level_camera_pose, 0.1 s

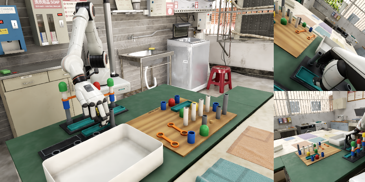R -199 435 815, 2 100 1, 67 -1 -74, 38, tips 21 37 176, 33 96 178, 9 96 177, -15 58 87, -31 57 79. Base. Camera 1317, -2 34 94, 100 6 0
R450609454502600501567499426038t500500500i500500500m500500500r500500500l500500500 B500500500

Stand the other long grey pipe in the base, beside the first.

R451596454502600501567500426048t500495500i501505500m500505501r500501504l500500502
